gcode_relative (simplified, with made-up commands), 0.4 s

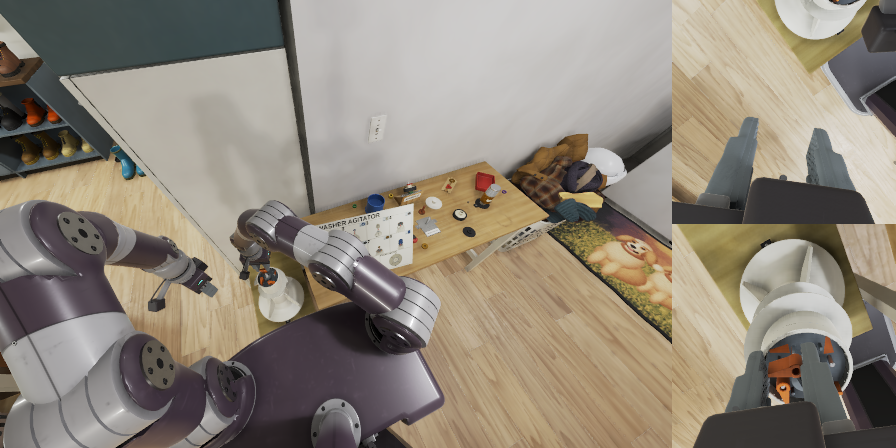R 458 107 131, 1 0 -100, -29 -96 0, 28. L 364 252 297, 1 0 -100, -74 -67 0, 41. Base. Camera 10 -25 955, 53 -21 -82, -37 -93 0

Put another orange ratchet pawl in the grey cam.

T1 G91 G1 X0.2 Y-0.4 Z-9.1 A-0.1 B0.0 C0.1 S21.6
